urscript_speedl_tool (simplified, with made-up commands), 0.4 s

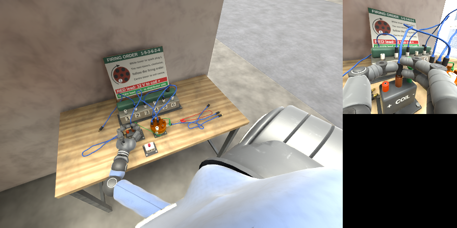R -246 772 557, 8 1 100, 100 1 -8, 5, tips 0 -16 159, 15 9 161, -15 15 159. Base. Head -38 50. Camera 899, 0 77 64, 100 0 0

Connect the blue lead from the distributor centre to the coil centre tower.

speedl(in_tool([-0.017, 0.003, -0.005, 0.00, 0.00, 0.00]), a=5)
rq_move(255)
set_thumb([0.000, 0.003, -0.002])
set_index([0.000, -0.002, -0.002])
set_middle([0.000, -0.003, -0.002])
set_base([0.000, 0.000, 0.000])
set_head([0.00, 0.00])
